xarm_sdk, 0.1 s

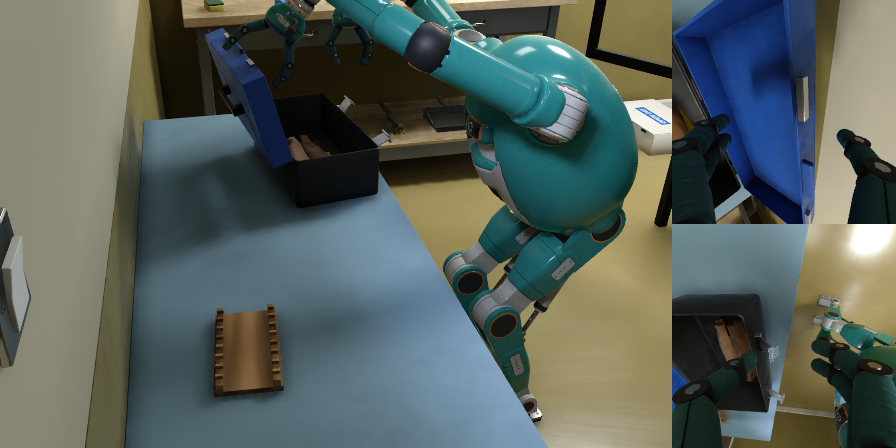R 388 -343 210, 4 31 -95, -99 -13 -8, 60, tips 0 -39 145, 12 38 146, -12 38 146. L 688 -49 316, 65 -7 -76, 75 -9 65, 118, tips 0 68 146, 12 -67 146, -12 -67 146. Base. Camera 879 1451 788, -21 -84 -51, -97 25 0
right.set_servo_cartesian([387.7, -343.4, 209.7, -175.2, 17.4, -81.0])
right.set_gripper_position(404)
right.move_thumb(0.0, -39.0, 145.1)
right.move_index(11.5, 37.9, 146.4)
right.move_middle(-11.5, 38.0, 146.4)
left.set_servo_cartesian([687.6, -49.1, 315.6, 139.4, -0.1, 83.6])
left.set_gripper_position(797)
left.move_thumb(0.0, 68.3, 145.7)
left.move_index(11.5, -66.8, 146.3)
left.move_middle(-11.5, -67.1, 146.5)
base.move(0.0, 0.0, 0.0)

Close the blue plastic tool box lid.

right.set_servo_cartesian([379.1, -348.8, 210.7, -175.2, 18.2, -81.0])
right.set_gripper_position(407)
right.move_thumb(0.0, -39.3, 145.1)
right.move_index(11.5, 38.3, 146.4)
right.move_middle(-11.5, 38.3, 146.4)
left.set_servo_cartesian([701.5, -53.2, 307.1, 139.9, -0.1, 83.5])
left.set_gripper_position(796)
left.move_thumb(0.0, 68.6, 145.4)
left.move_index(11.5, -66.6, 146.1)
left.move_middle(-11.5, -66.9, 146.3)
base.move(0.0, -0.1, 0.0)
